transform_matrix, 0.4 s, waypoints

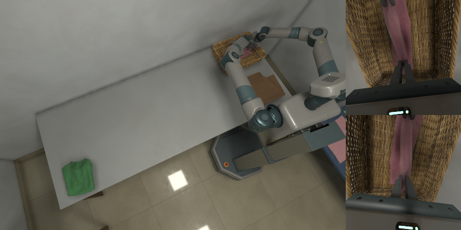R 778 -218 77, 24 2 -97, 97 9 24, 12. L 749 -36 76, 20 2 -98, -98 -9 -20, 9. Base. Camera -63 832 1519, 30 -14 -94, -34 -94 3
right matrix: -0.094 0.966 0.240 0.778 0.996 0.092 0.021 -0.218 -0.002 0.241 -0.971 0.077; gripper: 0.012
left matrix: 0.091 -0.975 0.203 0.749 -0.996 -0.088 0.021 -0.036 -0.002 -0.204 -0.979 0.076; gripper: 0.009
base: 0.000 0.000 0.000

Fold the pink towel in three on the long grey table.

right matrix: -0.094 0.966 0.240 0.740 0.996 0.092 0.021 -0.221 -0.002 0.241 -0.971 0.067; gripper: 0.006
left matrix: 0.091 -0.976 0.200 0.726 -0.996 -0.089 0.020 -0.038 -0.002 -0.201 -0.980 0.066; gripper: 0.006
